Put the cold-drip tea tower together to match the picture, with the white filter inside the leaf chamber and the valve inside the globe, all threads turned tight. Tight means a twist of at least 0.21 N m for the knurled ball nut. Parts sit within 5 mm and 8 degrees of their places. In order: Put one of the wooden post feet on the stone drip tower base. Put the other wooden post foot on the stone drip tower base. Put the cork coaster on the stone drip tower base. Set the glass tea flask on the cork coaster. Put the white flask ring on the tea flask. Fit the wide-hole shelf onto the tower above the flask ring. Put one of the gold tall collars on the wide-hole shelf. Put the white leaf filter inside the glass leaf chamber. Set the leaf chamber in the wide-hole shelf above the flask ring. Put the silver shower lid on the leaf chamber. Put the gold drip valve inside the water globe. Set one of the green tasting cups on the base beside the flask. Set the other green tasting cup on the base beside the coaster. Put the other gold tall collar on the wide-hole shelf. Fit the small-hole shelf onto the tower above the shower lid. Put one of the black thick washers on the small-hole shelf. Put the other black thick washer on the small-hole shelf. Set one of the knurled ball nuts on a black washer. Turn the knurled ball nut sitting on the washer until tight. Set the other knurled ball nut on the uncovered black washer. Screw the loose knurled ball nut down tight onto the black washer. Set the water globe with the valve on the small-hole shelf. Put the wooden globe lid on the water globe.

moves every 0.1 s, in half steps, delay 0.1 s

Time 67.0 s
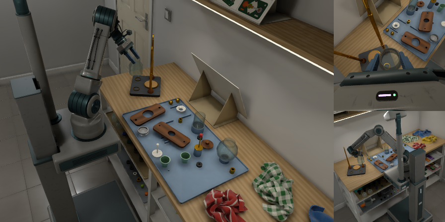C539 R467701610564574482473500404056e440614541

R536572591500490500500
R565574573501492498500
R587566547
R596558526500496500500
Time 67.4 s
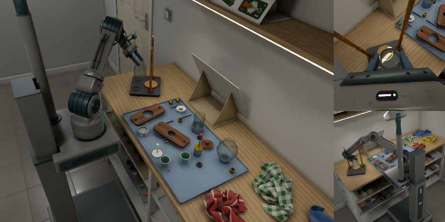C539 R474716628565574485478500402056e443631556

R578538510
R556522500
R534512498
R524508498
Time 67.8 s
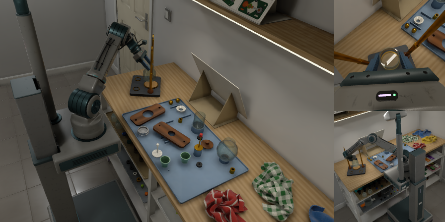C539 R488724630565574486480499402056e450639560

R514502498
hold
hold
hold
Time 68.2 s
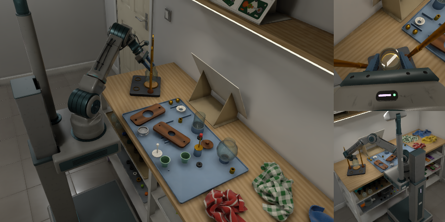C539 R491724630565574486480499402056e451640560

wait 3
R500514500
R502530501
R502536501
R500530500
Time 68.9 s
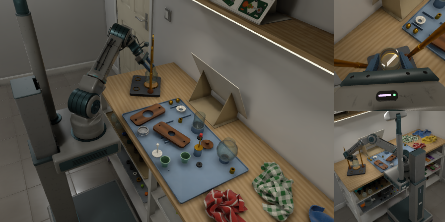C539 R491727630565574486479500402056e451642561

R498522499
R498518499
R500510500
hold
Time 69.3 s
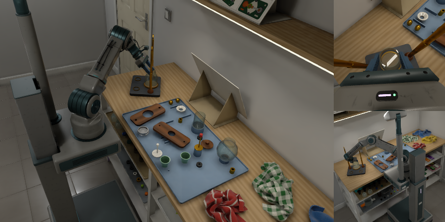C539 R491733630565574486480499402056e451645562

hold
hold
R500504500500500500512
hold
hold
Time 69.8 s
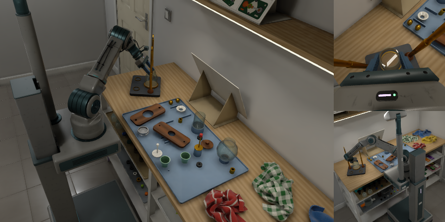C539 R491733630566574486479500402067e451645562

hold
R496492499
R486482502
R469464504
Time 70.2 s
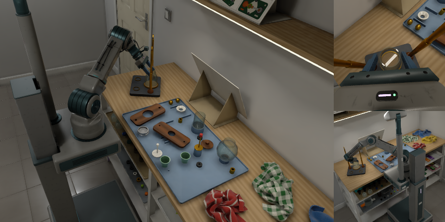C539 R491733630566574486479500402068e451645562

R451448505
R441450488500502500500
R446468456500504500500
R453490423500506500500e492444461
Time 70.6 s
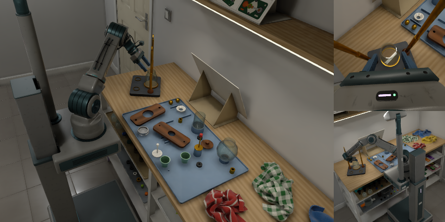C539 R482724630566574486479500402068e447639561

R455506397500508500500
R455516385500508500500
R457520381500508500500
R464520379499510502500
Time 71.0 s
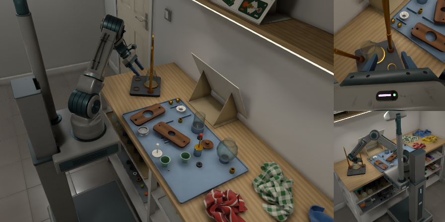C539 R472725611565574483475500403068e444627552

R478522377499512502500
R504526380499512502500
R537530390500512500500
R573530412500514500500
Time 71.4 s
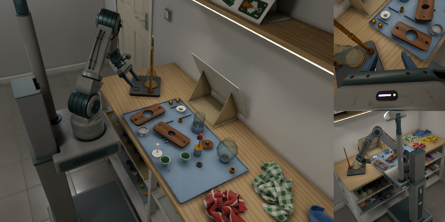C539 R468729586564574479468500405068e443618543

R600526438499514502500
R615522462499512502500
R621520480500508500500
R624518487500508500500
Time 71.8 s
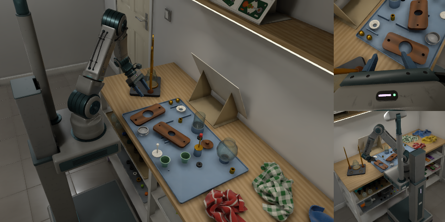C539 R487735572561574473460500408068e451617539

R626518491500508500500
R627518492500508500500e564534496
R625518492500506500500e566538496
R620518492500506500500
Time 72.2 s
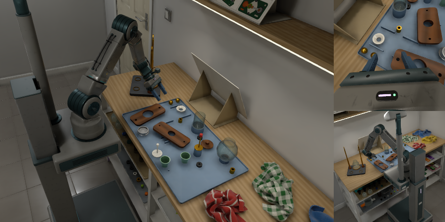C539 R512739571559574469454500411068e463623539

R615516492501506498500
R593514494501506498500
R564508496
R534504498500502500500
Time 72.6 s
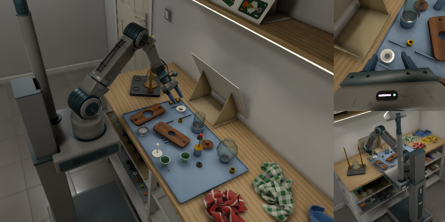C539 R536742569558574467450500413068e475631538

R513500500
hold
R500500500
hold
hold
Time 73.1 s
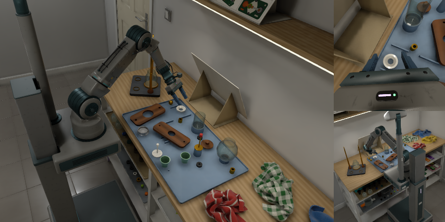C539 R540743569557574466449500414068e477633538

R497516500
R497534500
R497552500
R500558500
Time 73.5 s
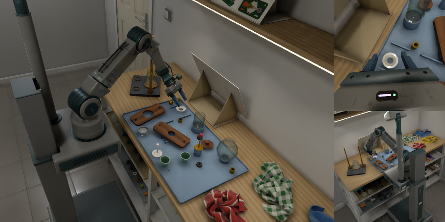C539 R540747569557574466449500414068e477635539

R498550499
R500534500
R500516500
hold
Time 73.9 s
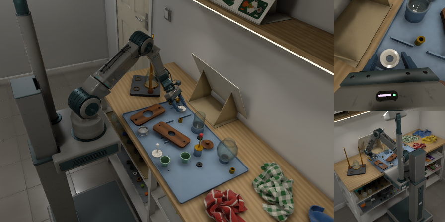C539 R540756569557574466449500414068e479642543

hold
hold
R500498500500500500494
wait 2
R500500500500500500494
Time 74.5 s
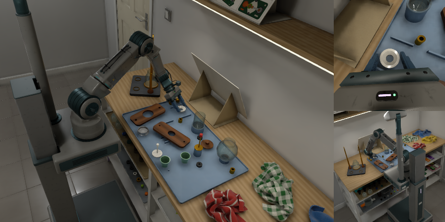C539 R540756569558574466449500414062e479642543

hold
R500500500500500500494
hold
R500500500500500500494
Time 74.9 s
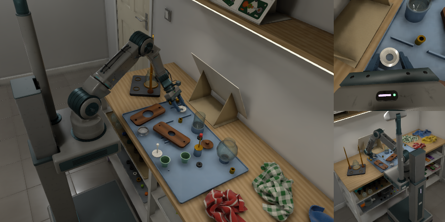C539 R540756569558574466449500414056e479642543

R500492500
R500476500
R493452500
R482430497
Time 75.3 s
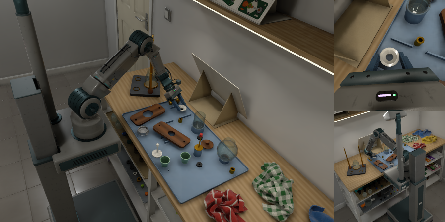C539 R540753569557574466449500414055e479641543

R455428496500496500500
R421444495500494500500
R391462494500492500500e445442486
R378472497500490500500e442450490
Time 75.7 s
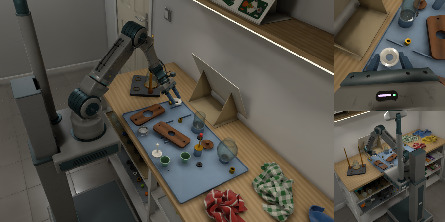C539 R528741568559574468452500412055e472629538

R375474505500490500500e440458496
R374474519498490499500e440466502
R381472540498490499500
R389472559499488502500
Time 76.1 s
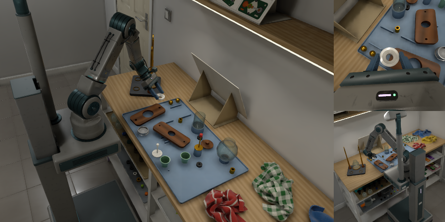C539 R502735570562574473459500409055e459619537

R402472578499488502500
R414472593500488500500
R428474604500490500500
R441474613500490500500
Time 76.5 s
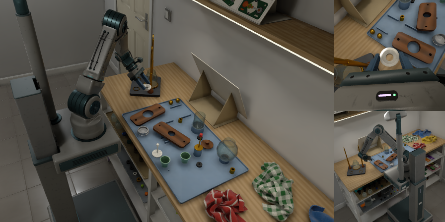C539 R483729587563574478467500406055e450618541

R450476618500490500500
R456476620500490500500
R474476619502490501500
R502476615502490501500
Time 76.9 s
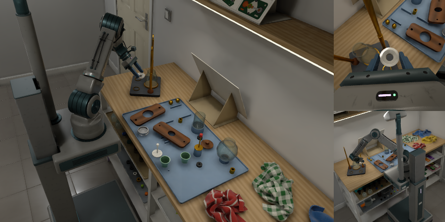C539 R472724611564574482473499404055e445625551

R541480595500490500500
R574486567501492498500
R586492539
R571494516
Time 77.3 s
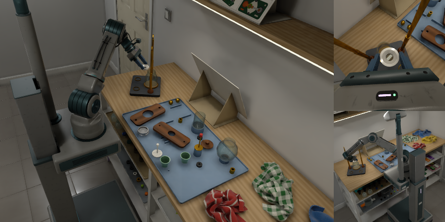C539 R481720629565574485479500402055e446635559

R548498504
R530498500
R520500497
hold
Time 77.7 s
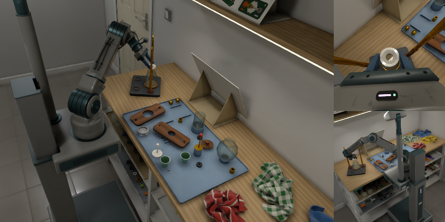C539 R490720630565574486479500402055e450638559

R503500500
R500498500
hold
hold
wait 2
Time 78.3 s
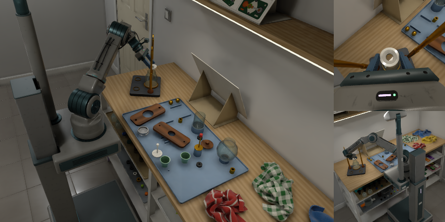C539 R491720630566574486479500402055e450638559

R497514500
R496526499
R496532499
R497526500
R498522499
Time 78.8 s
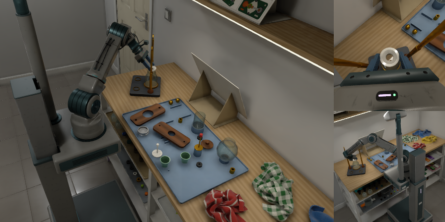C539 R490724630566574486479500402055e450640560

R500518500e508510503
hold
hold
hold
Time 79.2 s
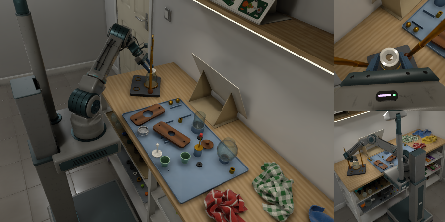C539 R490728630566574486479500402055e451642561

R500502500500500500528
hold
hold
hold
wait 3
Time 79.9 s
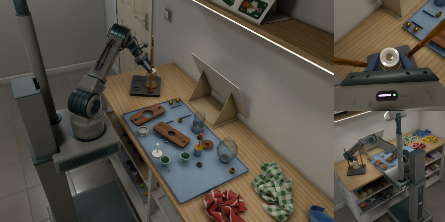C539 R490728630566574486479500402073e451642561

hold
R494492501
R483480502
R466462504
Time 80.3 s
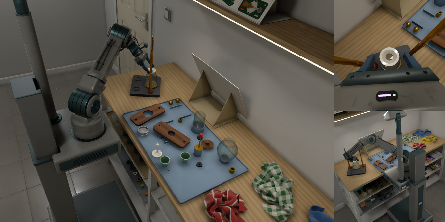C539 R489727630566574486479500402083e451642561

R449446501500502500500
R446452479500508500500
R457476444500516500500
R471504407500522500500
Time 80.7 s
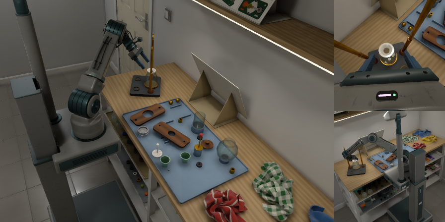C539 R480718628565574484476500403083e446636559

R477520382500528500500
R477526369499532502500
R478528367499534502500
R480530366499534502500
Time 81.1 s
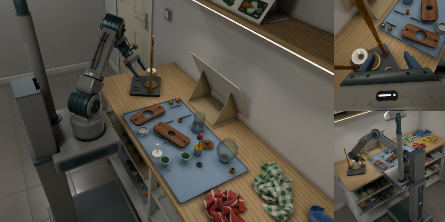C539 R475722604561574472457500410083e446626551

R478530365500534500500
R478530365500534500500e510472465
R478530367499534502500
R486534368499532502500
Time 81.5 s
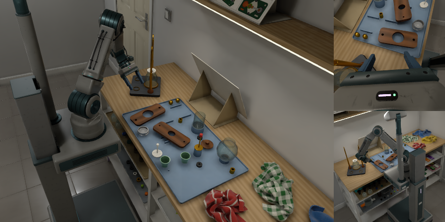C539 R470728576552574458437501422083e446619544

R497540369499528502500
R512546376500522500500
R529552386500516500500
R534548410499510502500
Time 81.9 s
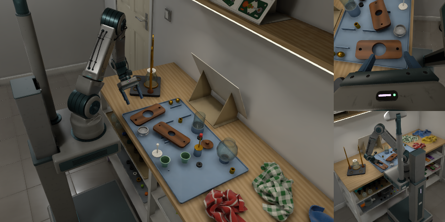C539 R471737550544574450424501435083e449616538

R528536441
R518520471
R509508489
hold
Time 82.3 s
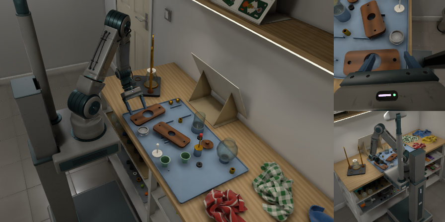C539 R477743539542574448422500437083e453617538

hold
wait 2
R500516500504500495500
R501536498507500490500
R501554498509500489500
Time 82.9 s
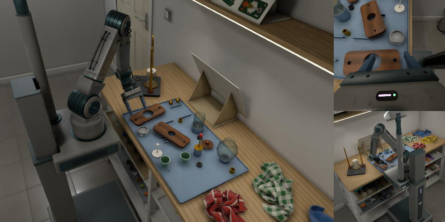C539 R477745539543575449422501437083e454618539

R500562500507500490500
R500552500
R500536500
R500516500
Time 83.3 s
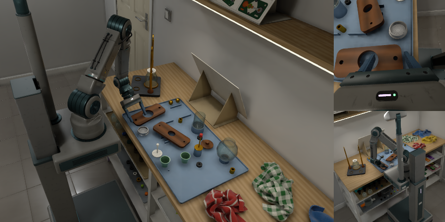C539 R477756538547574452422509438083e454626548

R500506500
hold
R500504500501500498500
hold
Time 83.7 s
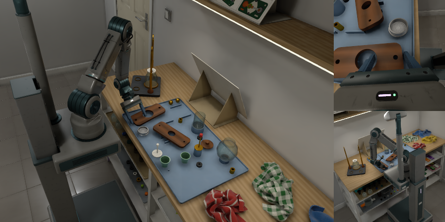C539 R477758539547574451422508437083e454628549

hold
R500504500503500500460
R500504500503500500460
R502502501503500500460
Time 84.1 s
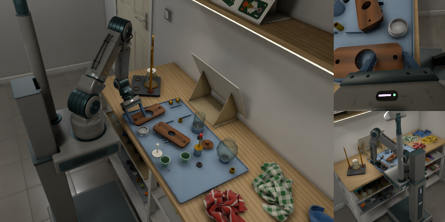C539 R476758538547574451422508438073e454628550

R502502501503500500490
R502500501502500501490
R502488501500500500490
R502468501
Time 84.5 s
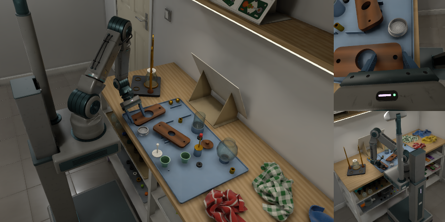C539 R477757539547574452422510438073e454628549

R495438506498498503500
R487414517496494505500
R469408544496488505500
R452414566496482505500
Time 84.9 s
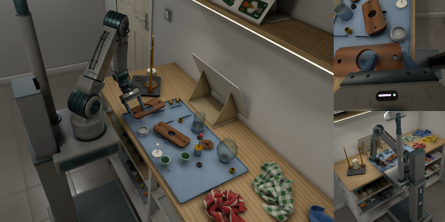C539 R475744541547574452424506435072e451619541

R441422583495478504500
R440426585495476504500
R439428586495476504500
R439428586496476502500
